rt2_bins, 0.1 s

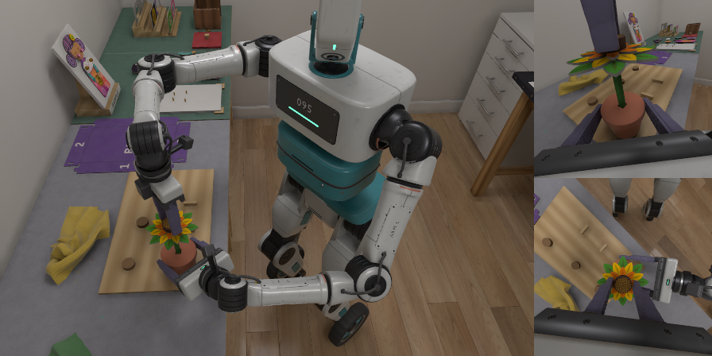R 508 -65 203, 0 0 -100, 3 100 0, 47. L 508 -67 66, 2 -90 -43, -100 -3 0, 91. Base. Camera 718 528 966, -45 -52 -72, -76 65 0

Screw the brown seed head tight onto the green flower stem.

0 128 128 128 128 128 164 184 128 128 128 128 128 128 85 128 128 128
